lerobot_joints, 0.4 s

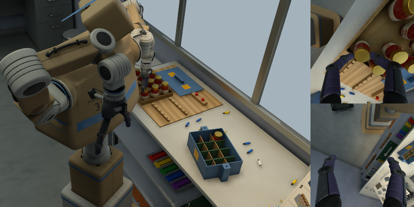R joints 153 31 -104 118 -84 56 83, 265 -221 510, 0 0 -100, 0 100 0, 126, tips 0 -74 146, 0 74 147. L joints 76 136 -141 103 -28 -1 -20, -119 577 90, 0 0 -100, -32 95 0, 37, tips 0 27 146, 0 -27 147. Torso joints 650. Base. Camera 741 -852 1222, -39 71 -59, 85 53 7
{"right_j1.pos": 152.6, "right_j2.pos": 31.0, "right_j3.pos": -104.3, "right_j4.pos": 117.6, "right_j5.pos": -83.7, "right_j6.pos": 55.8, "right_j7.pos": 82.8, "right_grip.pos": 100, "right_thumb_x.pos": 0.0, "right_thumb_y.pos": -74.4, "right_thumb_z.pos": 146.1, "right_index_x.pos": 0.0, "right_index_y.pos": 73.6, "right_index_z.pos": 146.7, "left_j1.pos": 75.6, "left_j2.pos": 136.4, "left_j3.pos": -141.0, "left_j4.pos": 102.5, "left_j5.pos": -28.0, "left_j6.pos": -0.7, "left_j7.pos": -20.5, "left_grip.pos": 29, "left_thumb_x.pos": 0.0, "left_thumb_y.pos": 26.7, "left_thumb_z.pos": 145.7, "left_index_x.pos": 0.0, "left_index_y.pos": -27.1, "left_index_z.pos": 146.5, "t1.pos": 650.0, "forward.pos": 0.0, "left.pos": 0.0, "turn_left.pos": 0.0}

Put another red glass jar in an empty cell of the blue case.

{"right_j1.pos": 152.6, "right_j2.pos": 31.1, "right_j3.pos": -104.3, "right_j4.pos": 117.6, "right_j5.pos": -83.8, "right_j6.pos": 55.7, "right_j7.pos": 82.8, "right_grip.pos": 100, "right_thumb_x.pos": 0.0, "right_thumb_y.pos": -74.4, "right_thumb_z.pos": 146.1, "right_index_x.pos": 0.0, "right_index_y.pos": 73.6, "right_index_z.pos": 146.8, "left_j1.pos": 73.5, "left_j2.pos": 137.0, "left_j3.pos": -139.1, "left_j4.pos": 104.0, "left_j5.pos": -28.3, "left_j6.pos": -0.3, "left_j7.pos": -20.1, "left_grip.pos": 15, "left_thumb_x.pos": 0.0, "left_thumb_y.pos": 9.6, "left_thumb_z.pos": 140.3, "left_index_x.pos": 0.0, "left_index_y.pos": -1.1, "left_index_z.pos": 138.1, "t1.pos": 650.0, "forward.pos": 0.1, "left.pos": 0.0, "turn_left.pos": 0.0}
